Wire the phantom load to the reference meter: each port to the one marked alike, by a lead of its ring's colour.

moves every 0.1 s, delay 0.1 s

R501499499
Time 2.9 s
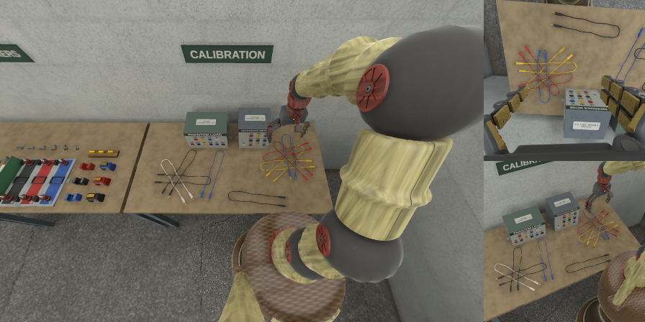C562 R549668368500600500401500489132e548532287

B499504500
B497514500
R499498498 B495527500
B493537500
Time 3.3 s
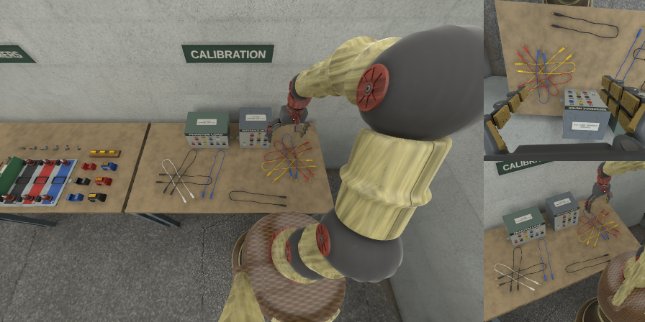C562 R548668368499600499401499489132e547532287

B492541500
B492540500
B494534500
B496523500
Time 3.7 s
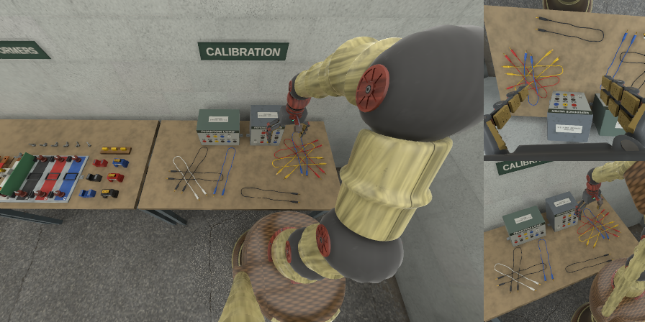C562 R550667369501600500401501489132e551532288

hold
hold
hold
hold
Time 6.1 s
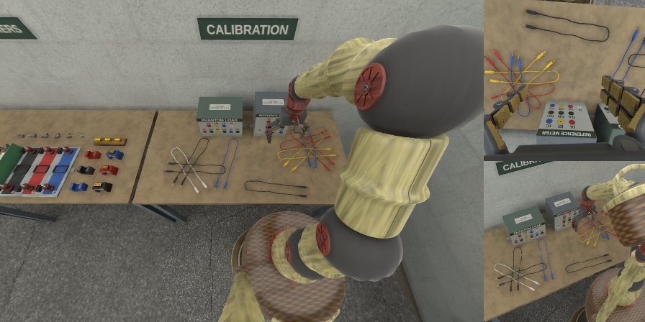C562 R549670368500600500401500489132e548532289

R501509499e500516500
hold
hold
hold
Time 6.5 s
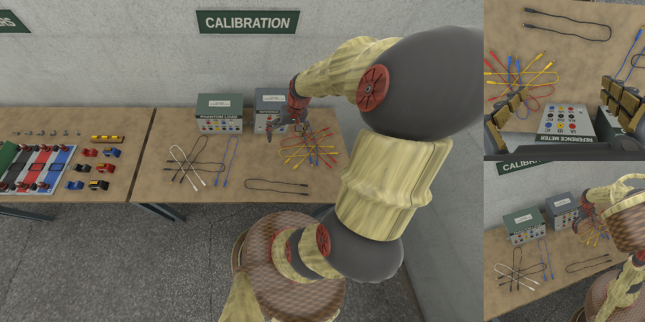C562 R549668368500600500401500489132e548532287

hold
hold
R506502491500503500460
R511505483500508500460
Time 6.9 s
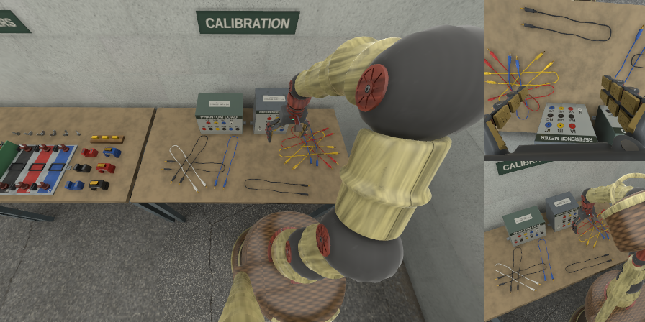C562 R549668368500600500401500490132e548532288

R517511474500517500460
R521516469501526500500
R523521468500532500500
R522522469500534500460
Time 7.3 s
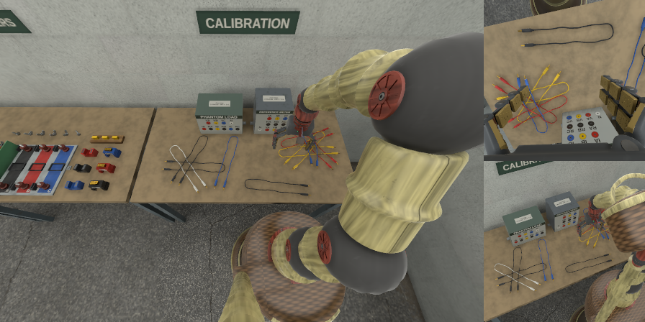C562 R556674357500600500402499520127e550532283

R520522472500535500460
R519521472500536499460
R518521473500536499460
R517522473500536500460
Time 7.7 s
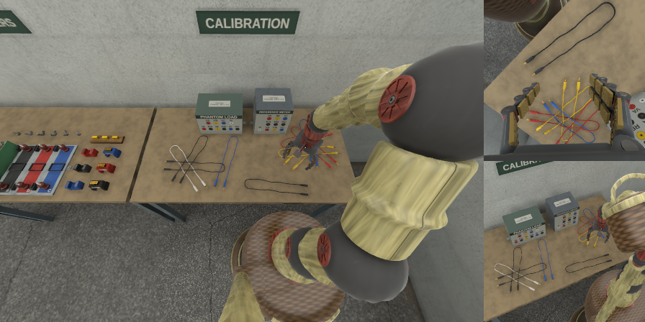C562 R566685344500600500431499572087e554533282

R517523474500536500460
R518525474499536500460
R518527474499535499465
R517529475500533499500
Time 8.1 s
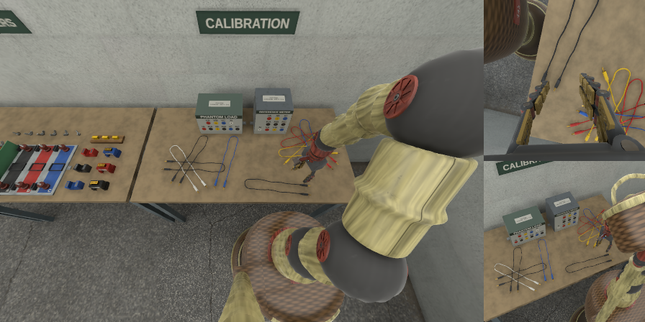C562 R572695335499600500471500596055e557535284

R514530477500529499500
R512528481500523499500
R507522489500513499500
R503515495500505500500
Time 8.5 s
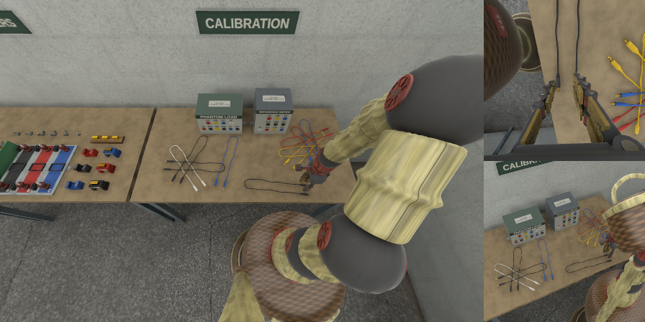C562 R578708327500600500510500599034e563540291

R501506498
hold
hold
hold
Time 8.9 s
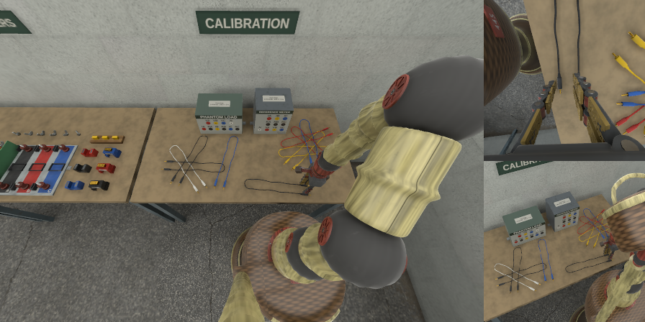C562 R578711326499600500512500599034e565543294

hold
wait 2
R499498499
hold
hold
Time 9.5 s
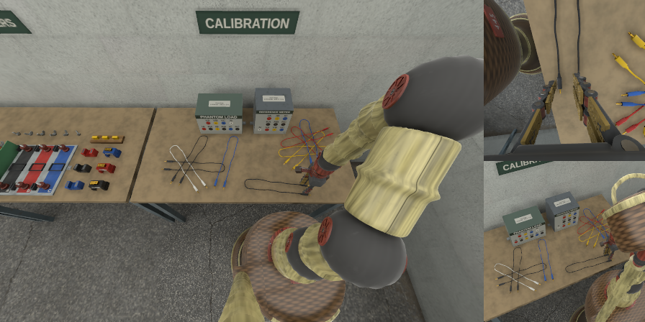C562 R578711326500600500512500599034e565543294

hold
R496511493500501500488
R493522489
R493527491
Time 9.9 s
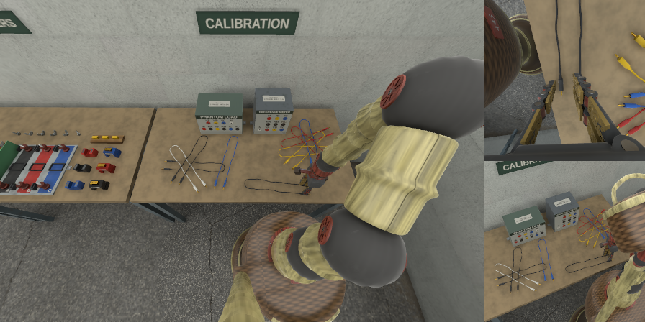C562 R577714325500600500513500599034e566544295

R497523496
R499516497
R500509498
R500504499
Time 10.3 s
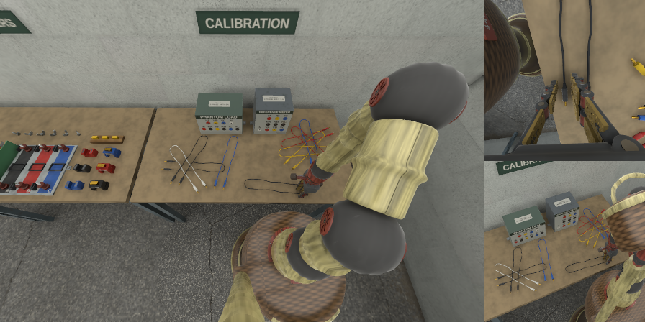C562 R576723323500600499513501599022e568551303

hold
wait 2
R500500499
R500502499
R500504499
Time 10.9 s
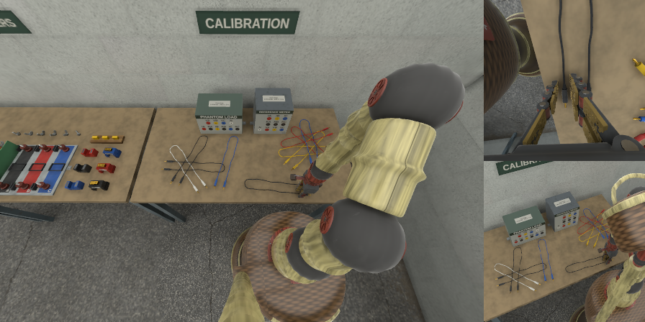C562 R576724323500600500513500599022e569552305

R500504499
R499504499
R499504499
R500499499
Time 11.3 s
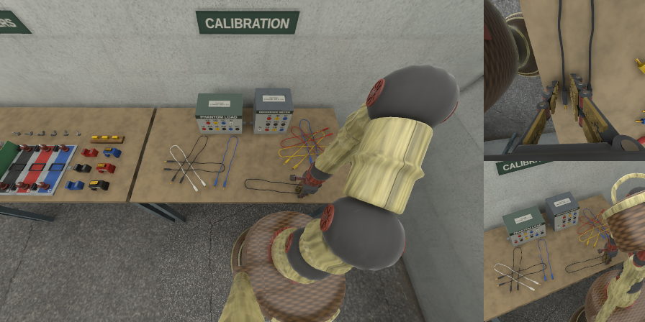C562 R576726323500600500513500599022e570554306

hold
R500499499
hold
hold
